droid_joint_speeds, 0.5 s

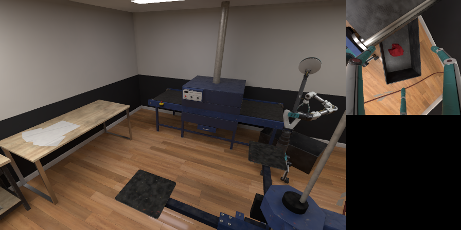R joints 123 57 -81 110 -81 104 -63, 499 -222 1093, 30 -1 -95, 44 -89 15, 175, tips 0 -97 199, 83 48 200, -84 48 200. Torso joints 247. Base. Camera -2840 669 2251, 81 39 -44, 44 -90 0

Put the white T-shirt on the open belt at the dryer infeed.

[0.00, 0.00, 0.00, 0.00, 0.00, 0.00, 0.00, 0.00, 0.000, 0.000, 0.000, 0.000, 0.000, 0.000, 0.000, 0.000, 0.000, 0.000, -0.043, 0.097, 0.022]
